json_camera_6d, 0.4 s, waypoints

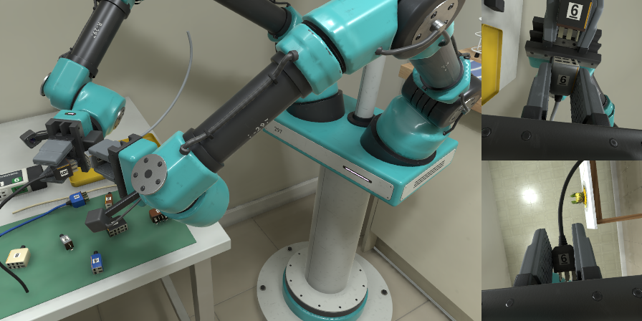R -301 11 615, -13 59 -79, -2 80 60, 24. L -223 -6 636, -83 -29 47, -2 -83 -56, 24. Camera 582, 0 -82 -58
{"right": {"position": [-0.301, 0.011, 0.615], "rotation": [-0.991, -0.097, 0.092, -0.023, 0.799, 0.600], "gripper": 0.024}, "left": {"position": [-0.223, -0.006, 0.636], "rotation": [-0.550, 0.480, -0.684, -0.025, -0.827, -0.561], "gripper": 0.024}}

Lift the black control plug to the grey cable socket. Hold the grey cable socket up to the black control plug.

{"right": {"position": [-0.300, 0.011, 0.615], "rotation": [-0.990, -0.078, 0.116, 0.004, 0.815, 0.579], "gripper": 0.000}, "left": {"position": [-0.225, -0.006, 0.636], "rotation": [-0.572, 0.471, -0.672, 0.002, -0.818, -0.575], "gripper": 0.001}}
